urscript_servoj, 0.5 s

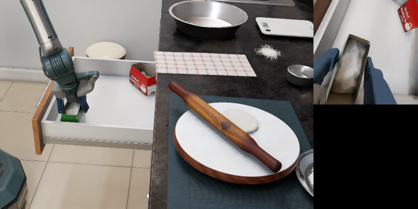R joints 27 59 95 49 39 18, 586 -152 74, 18 44 -88, 98 0 20, 67. Torso joints 129. Camera 830 -1340 845, 0 85 -53, 100 3 6
servoj([0.4731, 1.0318, 1.6515, 0.8479, 0.6849, 0.3223])
rq_move(65)
set_torso([0.129])

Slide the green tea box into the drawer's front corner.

servoj([0.4878, 1.0517, 1.6503, 0.8427, 0.6861, 0.3018])
rq_move(37)
